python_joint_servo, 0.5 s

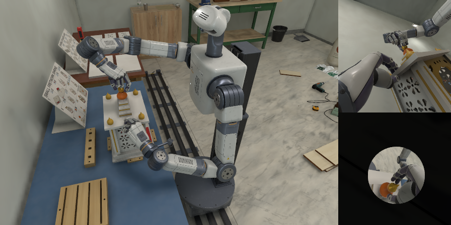R joints 100 14 -77 66 132 -110 -87, 496 -18 353, -1 1 -100, -90 45 1, 37, tips 15 20 124, 24 73 126, 6 73 125, -10 40 66, -21 39 59. L joints 1 18 2 115 117 -48 -75, 488 110 231, 49 -83 -26, -13 22 -97, 7, tips 16 -39 124, 25 -60 125, 8 -61 124, -10 -43 56, -22 -42 51. Torso joints 685. Base. Camera 476 873 895, -18 -76 -63, -97 24 -1
right.servo_j([1.744, 0.239, -1.339, 1.146, 2.310, -1.920, -1.515])
right.gripper.move(0.037)
right.move_thumb(0.015, 0.020, 0.124)
right.move_index(0.024, 0.073, 0.126)
right.move_middle(0.006, 0.073, 0.125)
right.move_ring(-0.010, 0.040, 0.066)
right.move_little(-0.021, 0.039, 0.059)
left.servo_j([0.018, 0.311, 0.029, 2.008, 2.047, -0.846, -1.308])
left.gripper.move(0.007)
left.move_thumb(0.016, -0.039, 0.124)
left.move_index(0.025, -0.060, 0.125)
left.move_middle(0.008, -0.061, 0.124)
left.move_ring(-0.010, -0.043, 0.056)
left.move_little(-0.022, -0.042, 0.051)
torso.move(0.685)
base.move(0.000, 0.000, 0.000)

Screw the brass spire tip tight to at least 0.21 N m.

right.servo_j([1.747, 0.235, -1.342, 1.145, 2.305, -1.925, -1.513])
right.gripper.move(0.027)
right.move_thumb(0.015, 0.025, 0.124)
right.move_index(0.024, 0.066, 0.126)
right.move_middle(0.006, 0.068, 0.125)
right.move_little(-0.022, 0.039, 0.059)
left.servo_j([0.017, 0.315, 0.029, 2.012, 2.043, -0.843, -1.302])
left.gripper.move(0.000)
left.move_thumb(0.022, -0.074, 0.105)
left.move_index(0.022, -0.046, 0.119)
left.move_middle(0.005, -0.046, 0.117)
